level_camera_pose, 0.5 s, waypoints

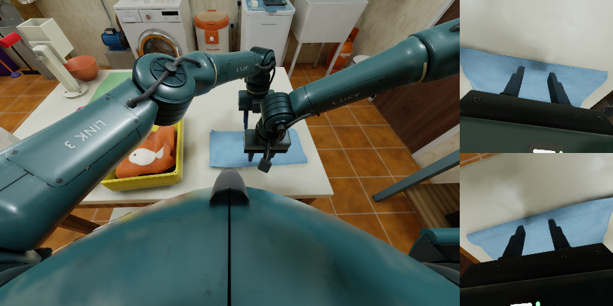R 90 438 291, -2 99 15, -100 -2 -1, 45. L 84 438 425, 2 99 -16, 100 -1 2, 45. Base. Head 0 55. Camera 1357, 0 82 57, 100 0 0
R523610323498599515400498499045 L521609356502599484600499502045 B500500500 E500500

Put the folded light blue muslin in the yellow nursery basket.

R523616323498599515400499496045 L521616355501599486600500505045
